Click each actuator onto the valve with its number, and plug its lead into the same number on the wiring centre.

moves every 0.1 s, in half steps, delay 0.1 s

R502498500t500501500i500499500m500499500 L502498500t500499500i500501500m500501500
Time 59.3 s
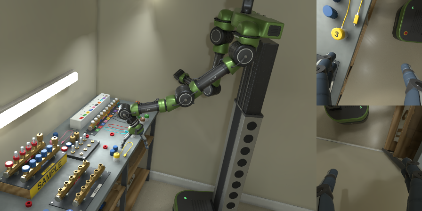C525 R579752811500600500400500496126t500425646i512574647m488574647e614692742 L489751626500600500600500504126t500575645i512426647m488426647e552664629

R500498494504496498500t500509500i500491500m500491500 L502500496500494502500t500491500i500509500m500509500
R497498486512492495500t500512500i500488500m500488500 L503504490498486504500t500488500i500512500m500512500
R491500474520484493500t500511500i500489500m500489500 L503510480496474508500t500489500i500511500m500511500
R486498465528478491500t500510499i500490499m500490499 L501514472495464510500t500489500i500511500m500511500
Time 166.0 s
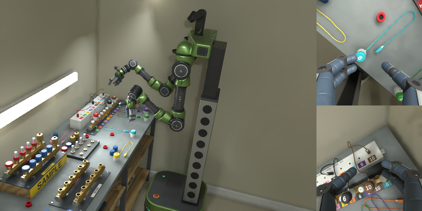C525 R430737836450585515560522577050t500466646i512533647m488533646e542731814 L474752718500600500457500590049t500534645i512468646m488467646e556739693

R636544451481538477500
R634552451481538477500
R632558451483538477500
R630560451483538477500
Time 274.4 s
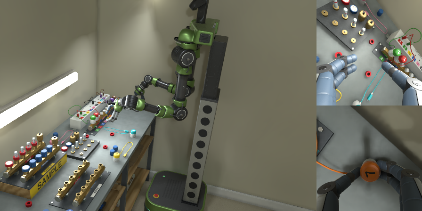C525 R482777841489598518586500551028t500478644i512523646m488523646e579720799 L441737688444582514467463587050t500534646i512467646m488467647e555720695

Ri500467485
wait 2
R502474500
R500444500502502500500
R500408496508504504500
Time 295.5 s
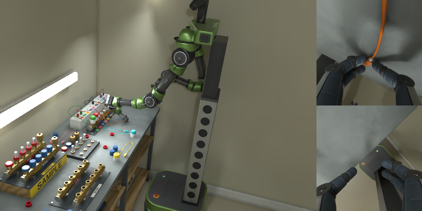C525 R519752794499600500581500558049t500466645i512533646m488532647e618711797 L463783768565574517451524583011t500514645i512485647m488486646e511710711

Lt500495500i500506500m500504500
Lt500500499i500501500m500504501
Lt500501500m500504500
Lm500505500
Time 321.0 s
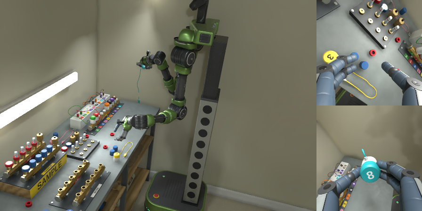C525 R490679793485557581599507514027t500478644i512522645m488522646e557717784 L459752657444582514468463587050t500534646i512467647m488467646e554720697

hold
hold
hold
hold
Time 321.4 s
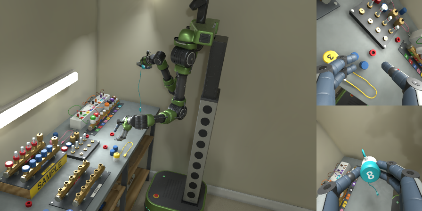C525 R490679793485557581599507514027t500478644i512522645m488522646e557717784 L459752657444582514468463587050t500534646i512467647m488467646e554720697

hold
hold
hold
hold
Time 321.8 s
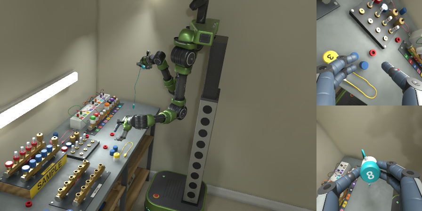C525 R490679793485557581599507514027t500478644i512522645m488522646e557717784 L459752657444582514468463587050t500534646i512467647m488467646e554720697

hold
hold
hold
hold
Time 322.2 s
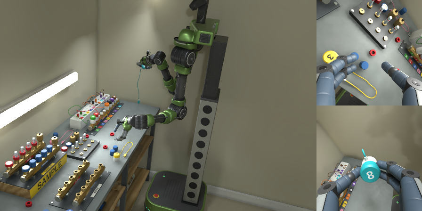C525 R490679793485557581599507514027t500478644i512522645m488522646e557717784 L459752657444582514468463587050t500534646i512467647m488467646e554720697

hold
hold
hold
hold
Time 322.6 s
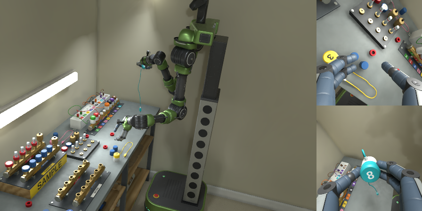C525 R490679793485557581599507514027t500478644i512522645m488522646e557717784 L459752657444582514468463587050t500534646i512467647m488467646e554720697

hold
hold
hold
hold
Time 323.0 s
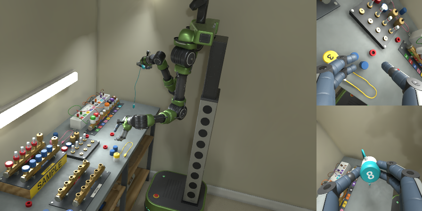C525 R490679793485557581599507514027t500478644i512522645m488522646e557717784 L459752657444582514468463587050t500534646i512467647m488467646e554720697

hold
hold
hold
hold
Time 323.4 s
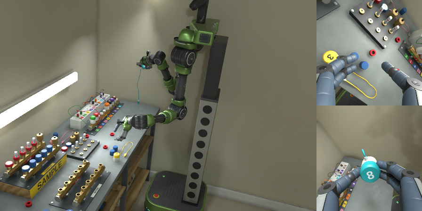C525 R490679793485557581599507514027t500478644i512522645m488522646e557717784 L459752657444582514468463587050t500534646i512467647m488467646e554720697

hold
hold
hold
hold
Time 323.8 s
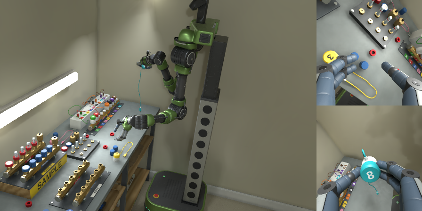C525 R490679793485557581599507514027t500478644i512522645m488522646e557717784 L459752657444582514468463587050t500534646i512467647m488467646e554720697

hold
hold
hold
hold
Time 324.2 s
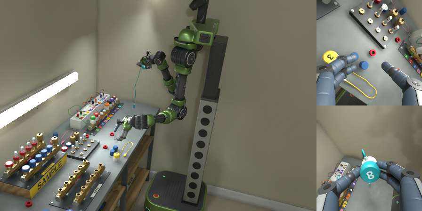C525 R490679793485557581599507514027t500478644i512522645m488522646e557717784 L459752657444582514468463587050t500534646i512467647m488467646e554720697

hold
hold
hold
hold
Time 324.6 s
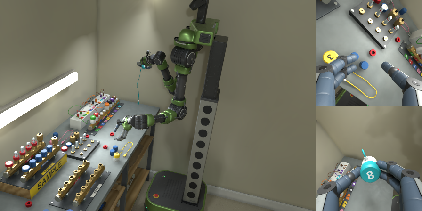C525 R490679793485557581599507514027t500478644i512522645m488522646e557717784 L459752657444582514468463587050t500534646i512467647m488467646e554720697

hold
hold
hold
hold
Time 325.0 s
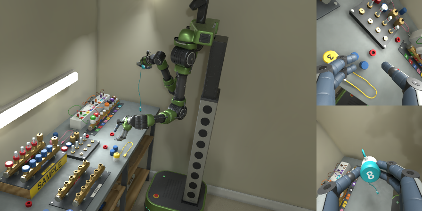C525 R490679793485557581599507514027t500478644i512522645m488522646e557717784 L459752657444582514468463587050t500534646i512467647m488467646e554720697

hold
hold
hold
hold
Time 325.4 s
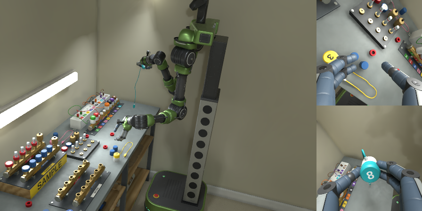C525 R490679793485557581599507514027t500478644i512522645m488522646e557717784 L459752657444582514468463587050t500534646i512467647m488467646e554720697

hold
hold
hold
hold
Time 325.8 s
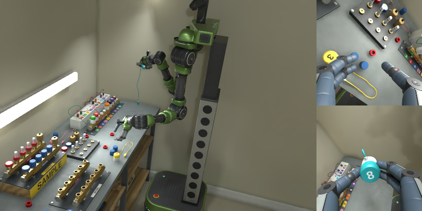C525 R490679793485557581599507514027t500478644i512522645m488522646e557717784 L459752657444582514468463587050t500534646i512467647m488467646e554720697

hold
hold
hold
hold
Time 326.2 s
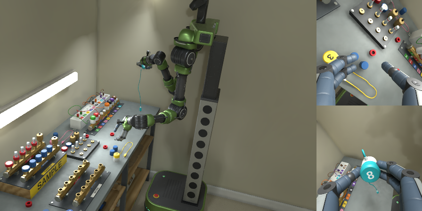C525 R490679793485557581599507514027t500478644i512522645m488522646e557717784 L459752657444582514468463587050t500534646i512467647m488467646e554720697

hold
hold
hold
hold
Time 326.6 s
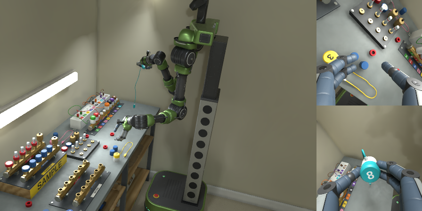C525 R490679793485557581599507514027t500478644i512522645m488522646e557717784 L459752657444582514468463587050t500534646i512467647m488467646e554720697

hold
hold
hold
hold
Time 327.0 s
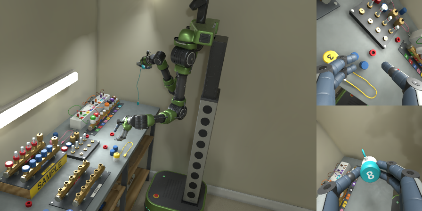C525 R490679793485557581599507514027t500478644i512522645m488522646e557717784 L459752657444582514468463587050t500534646i512467647m488467646e554720697

hold
hold
hold
hold
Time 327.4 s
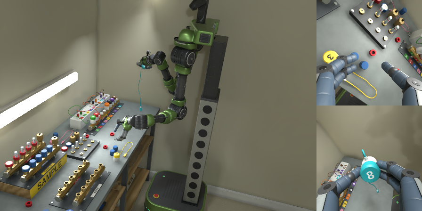C525 R490679793485557581599507514027t500478644i512522645m488522646e557717784 L459752657444582514468463587050t500534646i512467647m488467646e554720697

R504522492
R503546484498500500500
R505574472496498498500
R502590468490496497500
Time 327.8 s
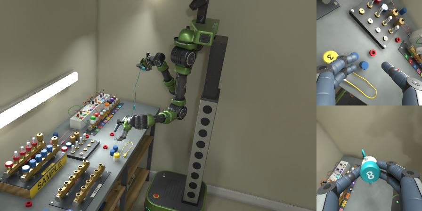C525 R490683792485558580599506514027t500478644i512522645m488522646e559717785 L459752657444582514468463587050t500534646i512467647m488467646e554720697

R496606468482492493500
R485618475473488487500
R462618494467486486500
R439610517463486484500
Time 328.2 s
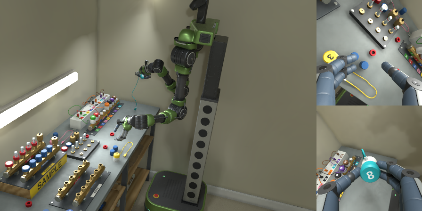C525 R488700787484565574598504518027t500478644i512522645m488522646e565719790 L459752657444582514468463587050t500534646i512467647m488467646e554720697

R420596542463486482500
R407582561463484482500
R398570575463484484500
R394562586463484486500
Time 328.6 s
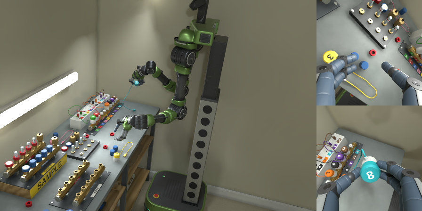C525 R476715792487579560597497525027t500478644i512522645m488522646e566719794 L459752657444582514468463587050t500534646i512467647m488467646e554720697

R395556594463484486500
R397552600463484486500
R399550603465484486500
R402548607465484486500
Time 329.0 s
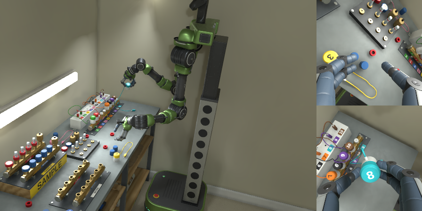C525 R460725805491590542594494533027t500478644i512522645m488522646e557718797 L459752657444582514468463587050t500534646i512467647m488467646e554720697

R406552611465486486500
R412556613465486486500
R422568610465486486500
R431578602465484486500
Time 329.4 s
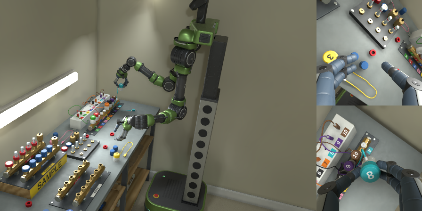C525 R445734821497597524591493541027t500478644i512522645m488522646e543714804 L459752657444582514468463587050t500534646i512467647m488467646e554720697

R450592583465484486500
R467600560467486488500
R484594537478492491500
R495578518
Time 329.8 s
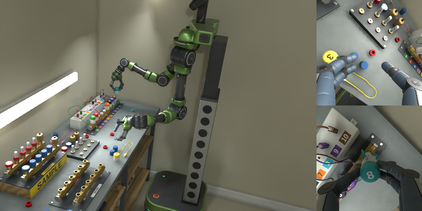C525 R437747832503600508587493549027t500478644i512522645m488522646e533708813 L459752657444582514468463587050t500534646i512467647m488467646e554720697

R500550506
R502526502
hold
hold
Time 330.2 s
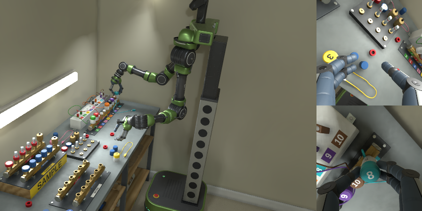C525 R436757834505600503586494550027t500478644i512522645m488522646e531706815 L459752657444582514468463587050t500534646i512467647m488467646e554720697

hold
hold
R502476500
R502450498
R502420498502502502500
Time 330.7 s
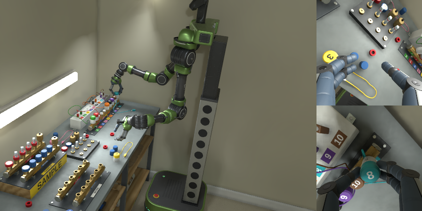C525 R436757834505600503586494550027t500478644i512522645m488522646e531706815 L459752657444582514468463587050t500534646i512467647m488467646e554720697

R506400496508504504500
R519384487514508507500
R535376478521512511500
R552378461525514513500
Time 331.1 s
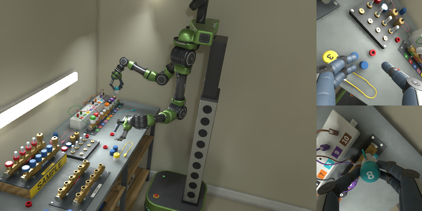C525 R437744834503600506587494549027t500478644i512522645m488522646e531707815 L459752657444582514468463587050t500534646i512467647m488467646e554720697

R567386448527516513500
R579396434527518513500
R584408423527518513500
R588418413527518513500
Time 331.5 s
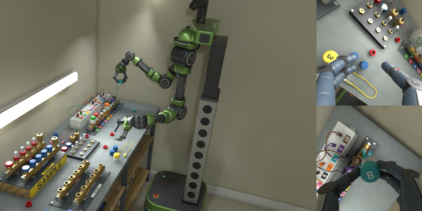C525 R445726827497598520591494541027t500478644i512522645m488522646e538711809 L459752657444582514468463587050t500534646i512467647m488467646e554720697

R587428405527516513500
R587434399525516513500
R587440395525516513500
R584442391525516513500t500533484i500468484
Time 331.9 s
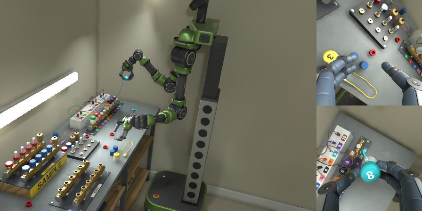C525 R458714814492594534595496532027t500478644i512522645m488522646e546715800 L459752657444582514468463587050t500534646i512467647m488467646e554720697

R582444390527518513500
R580444388527518513500
R578446388527518513500
R576444392525516513500
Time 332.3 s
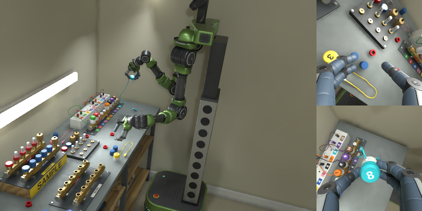C525 R470705797490588547597499523027t500477644i512522645m488522646e552716793 L459752657444582514468463587050t500534646i512467647m488467646e554720697

R573442398525516513500
R564446415521514511500
R551454435517512509500
R534468460
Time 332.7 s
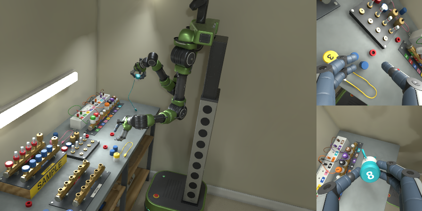C525 R481696781488580559599504515027t500477644i512522645m488522646e554716784 L459752657444582514468463587050t500534646i512467647m488467646e554720697

hold
hold
hold
hold
